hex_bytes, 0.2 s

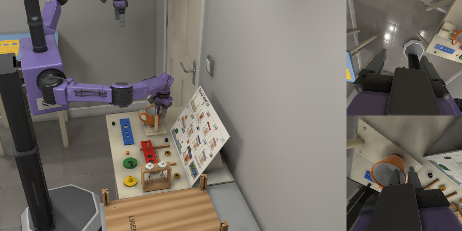R -37 1137 1628, -10 99 5, 85 11 -51, 29. L -277 794 2044, 0 100 0, 35 0 -94, 94. Base. Camera 1227, 2 57 82, 100 -3 0

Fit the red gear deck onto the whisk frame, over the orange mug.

8037F5791800800800B0E800800800800800800000800800800
